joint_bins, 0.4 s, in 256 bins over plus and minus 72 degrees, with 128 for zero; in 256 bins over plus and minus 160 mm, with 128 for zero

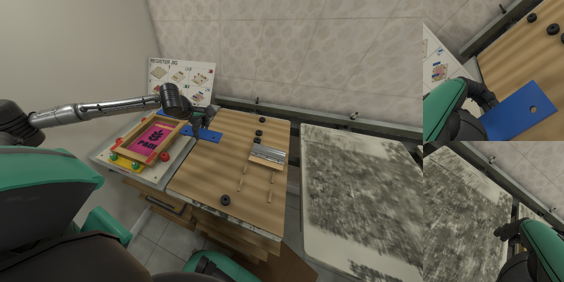R joints 11 42 17 127 43 -94 14, 443 -333 955, 2 -2 -100, 100 -1 2, 96, tips 15 -12 123, 21 106 124, 4 106 125, -13 107 122, -28 104 102. L joints 84 85 -82 128 53 -64 58, 458 332 914, 1 0 -100, -99 -12 -1, 48, tips 15 -14 125, 23 -78 126, 6 -77 126, -10 -42 56, -22 -42 51. Torso joints 229. Base. Head 30 38. Camera 120 71 1285, 60 38 -71, 50 -87 -5

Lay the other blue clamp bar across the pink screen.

128 128 128 128 128 128 128 255 128 128 128 128 128 128 128 128 128 128 128 128 128 128 128 126 145 129 133 133 137 119 88 128 128 128 128 128 128 128 128 128 128 128 128 128 128 128 128 128 128 128 128 128
